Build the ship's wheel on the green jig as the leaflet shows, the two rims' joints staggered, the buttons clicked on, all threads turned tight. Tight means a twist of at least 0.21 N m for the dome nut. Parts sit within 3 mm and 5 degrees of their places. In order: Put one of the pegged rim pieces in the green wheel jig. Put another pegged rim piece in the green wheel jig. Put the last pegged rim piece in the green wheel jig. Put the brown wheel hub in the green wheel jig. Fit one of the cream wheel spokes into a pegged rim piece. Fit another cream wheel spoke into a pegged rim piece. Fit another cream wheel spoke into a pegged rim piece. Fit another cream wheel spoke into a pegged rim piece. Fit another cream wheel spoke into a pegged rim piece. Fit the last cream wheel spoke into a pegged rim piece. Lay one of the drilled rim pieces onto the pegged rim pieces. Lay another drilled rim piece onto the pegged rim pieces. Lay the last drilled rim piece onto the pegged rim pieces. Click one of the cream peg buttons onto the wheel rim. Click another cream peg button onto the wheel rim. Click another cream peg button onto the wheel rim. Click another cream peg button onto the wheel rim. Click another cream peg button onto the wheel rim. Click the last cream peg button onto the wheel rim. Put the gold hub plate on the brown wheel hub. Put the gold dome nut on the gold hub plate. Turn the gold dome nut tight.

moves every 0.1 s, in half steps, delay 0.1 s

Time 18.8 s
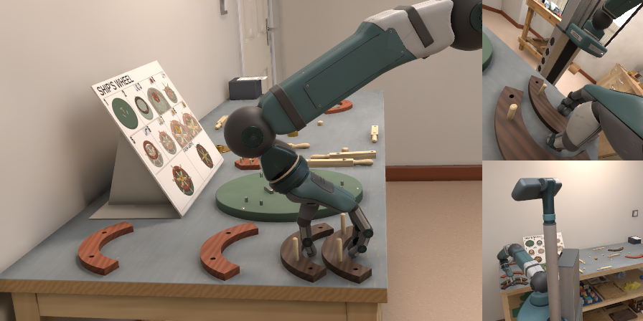C515 R526601488501599514600500491048t515515624i524578625m506578624e578515487

Rm501501502
hold
hold
Rm500501501
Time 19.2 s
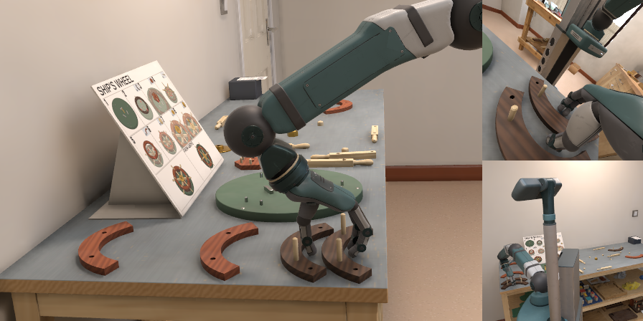C515 R526601489501599514600500491048t515515624i524578625m507578625e578515488

hold
Rt500505500i500495500m500495500
hold
Ri500495500m499495500
Rt500504500i500495500m499495500
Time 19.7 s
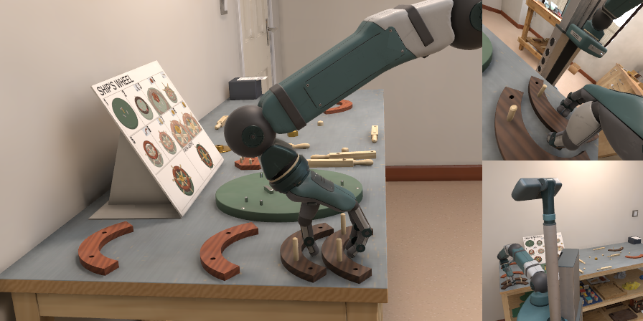C515 R526601489501599514600500491041t515519624i524574625m507575625e579515488

Rt500504500i500495500m500495500
Ri500495500m500495500
Rt500504500i500495500m500495500
Rt500499500i500501500m500495500
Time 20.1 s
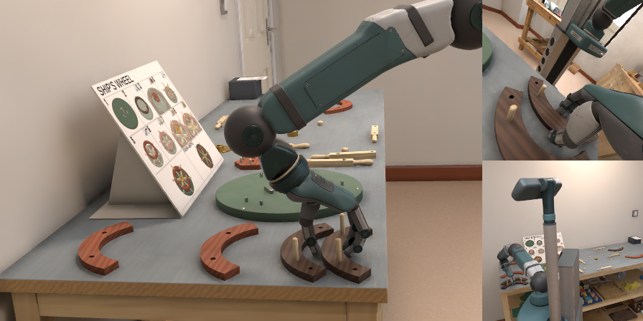C515 R526601488501599514600500491033t515522624i524569626m507570625e579515487

Ri500501500m500495500
Rt500506499i499496499m500498499
Rt501516497i499491498m499495498
Rt502524494i499488497m499492497
R500492498t502523494m499491497
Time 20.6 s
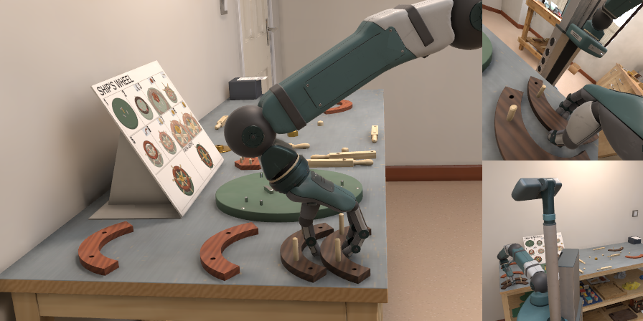C515 R526601488501599514600500491031t515522624i524568625m507568625e579515487

R500460498500500502500i499488497m500490497
R503428505503504503500
R514422521511520510500i498488497
R524440539518536516500
